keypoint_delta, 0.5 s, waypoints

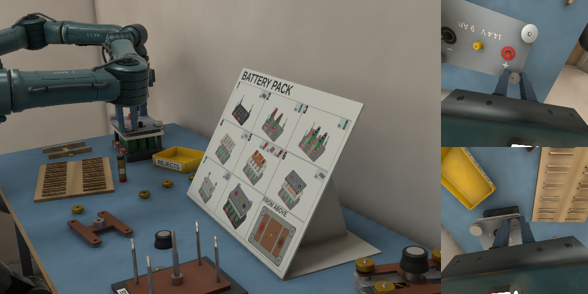R -257 389 1480, 0 100 -1, -89 -1 -46, 22. L -245 389 1649, 1 100 -1, -44 1 90, 23. Base. Camera 485, -2 29 96, 100 5 0

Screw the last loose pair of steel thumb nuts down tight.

R503500500512500506492500497 L499500500496501508503501490 B500500500
